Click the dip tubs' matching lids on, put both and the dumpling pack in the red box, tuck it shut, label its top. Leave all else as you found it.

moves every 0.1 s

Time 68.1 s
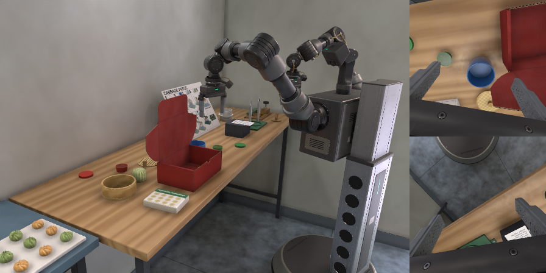C518 R611584655500600500423500436110e669502687 L508584587500600500423500436110e549513538

hold
R500499500 L500499500
R500495500e500495500 L500495500e500496500
R500491500e500490500 L501491500e500490500
R501486500e500486501 L501486500e500486500
R501482500e500483500 L501482500e500483500
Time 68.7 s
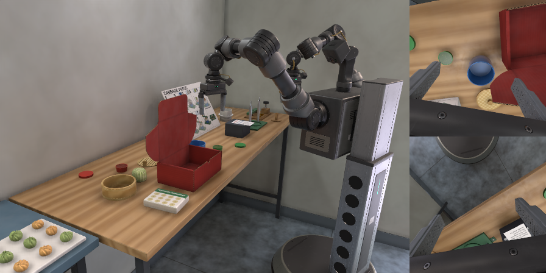C518 R611580655500600500423500436110e669499687 L508580586500600500423500436110e549509538

R500478500e501479499 L500478500e501479501
R500474500e502477498 L500474500e502476502
R500475500e501478499 L500475500e502477501
R501478500e500479500 L500478500e500479500
R500479500e500478500 L500478500e500478500
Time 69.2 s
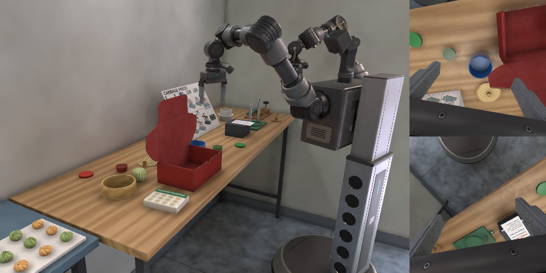C518 R611568655500600500423500436110e669487687 L508568586500600500423500436110e549498538

R500478500e500478500 L500478500e500478500
R500477500e500478500 L500477500e500478500
R501480500e500479500 L500479500e499479500
R500479500e500479500 L500479501e500479500
R500479500e500479500 L500480501e500479500
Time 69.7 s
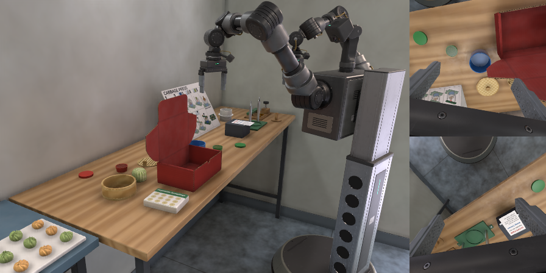C518 R611556655500600500423500436110e669476686 L508556586500600500423500436110e549486539

R500478500e500479500 L500478500e501478500
R500479500e500479500 L501478499e500479500
R500480500e500479500 L501479500e500479499
R501479500e500478500 L500479500e500479500
R501479500e500479501 L500479500e499479500
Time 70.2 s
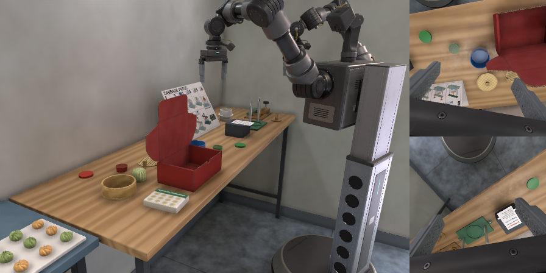C518 R611546655500600500423500436110e669465686 L508546587500600500423500436110e549475539

R500478500e500479500 L500478500e500479500
R500480500e500479500 L500480500e500479500
R500479500e500479500 L500479500e500479500
R500479500e500479500 L501479500e500479500
R500479500e500479500 L501479500e500479500
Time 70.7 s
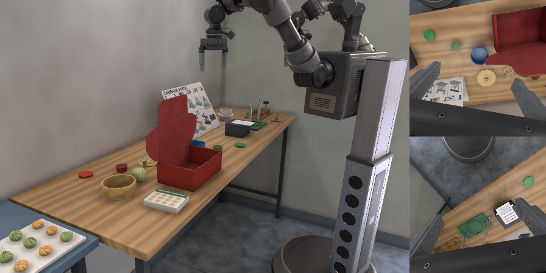C518 R611535655500600500423500436110e669454686 L508535586500600500423500436110e549464538

R500479500e500479500 L500478500e500479500
R501479500e500479501 L500479500e499479500
R501479500e500479501 L500480501e499479500
R500479500e500479500 L500479500e500479500
R500479500e500479500 L500478500e500479500
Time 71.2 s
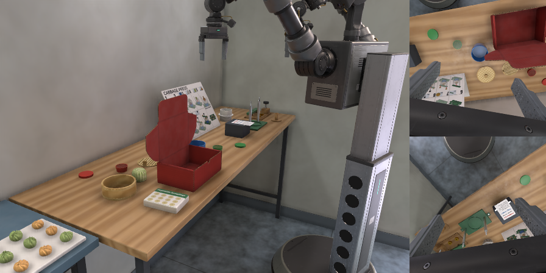C518 R611523655500600500423500436110e669443687 L508523587500600500423500436110e549453539

R500481500e499480501 L501480500e499480499
R500484500e498481503 L501485500e497482498
R500489500e498486502 L500489500e498487498
R500494500e499492501 L500494500e499493499
hold
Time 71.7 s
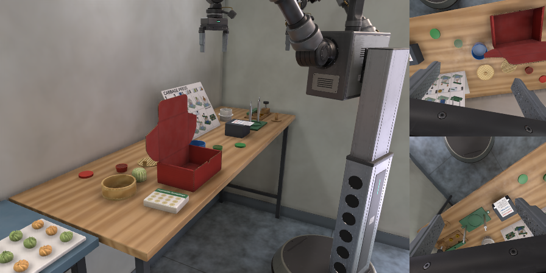C518 R611516655500600500423500436110e668435687 L508516586500600500423500436110e548445538

hold
hold
hold
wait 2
B500500496
B500500489
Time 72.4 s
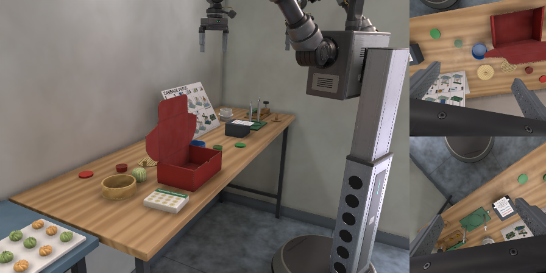C518 R611516655500600500423500436110e669434687 L508516587500600500423500436110e548445538

B500500480
R501500502 L501500502 B500500472
B500500465
L501499502 B500500457
B500500451
